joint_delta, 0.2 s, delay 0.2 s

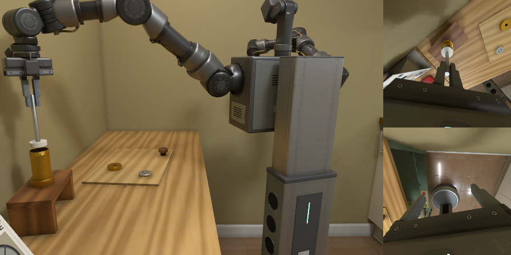R joints 121 13 -123 76 -72 35 150, 607 -181 1082, 0 0 -100, 0 -100 0, 110. L joints 15 133 -93 59 -38 69 78, -37 847 1170, 0 0 -100, 45 -90 0, 11. Torso joints 729. Base. Camera -897 639 1283, 93 -28 -23, -28 -96 0

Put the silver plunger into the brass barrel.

R500501500501500500500500 L512494502512497478503489 B500500500
